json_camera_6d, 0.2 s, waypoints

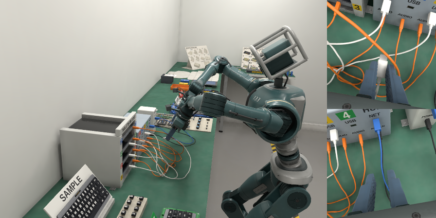R 59 53 1655, -52 77 36, 18 -31 93, 20. L 25 135 1491, -52 78 35, 19 -30 93, 15. Base. Camera 1544, 4 -95 -31
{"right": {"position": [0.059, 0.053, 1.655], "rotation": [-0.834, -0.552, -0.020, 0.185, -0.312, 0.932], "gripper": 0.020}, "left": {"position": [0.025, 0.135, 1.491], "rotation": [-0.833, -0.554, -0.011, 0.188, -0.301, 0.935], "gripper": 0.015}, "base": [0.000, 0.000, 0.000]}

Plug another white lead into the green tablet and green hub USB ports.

{"right": {"position": [0.059, 0.053, 1.655], "rotation": [-0.834, -0.551, -0.019, 0.185, -0.312, 0.932], "gripper": 0.020}, "left": {"position": [0.024, 0.135, 1.491], "rotation": [-0.833, -0.553, -0.010, 0.188, -0.301, 0.935], "gripper": 0.000}, "base": [-0.001, -0.032, 0.002]}
